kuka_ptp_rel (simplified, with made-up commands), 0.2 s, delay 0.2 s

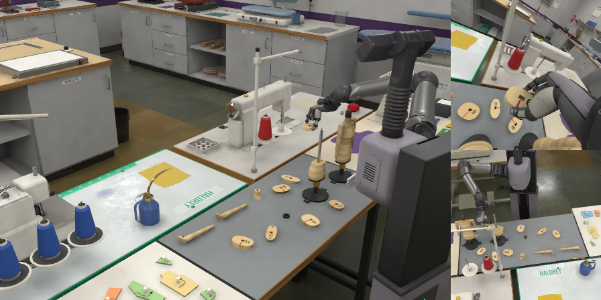R joints 138 52 39 108 83 38 -102, 558 -156 1039, 8 34 -94, 98 -22 1, 25, tips 13 13 104, 12 64 105, 5 38 53, -8 36 47. Torso joints 779. Base. Camera -770 1137 1795, 75 -50 -43, -55 -84 0

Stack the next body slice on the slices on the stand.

PTP_REL {A1 1.20, A2 4.49, A3 2.23, A4 2.91, A5 6.20, A6 2.39, A7 -9.97}
GRIP(10.0)
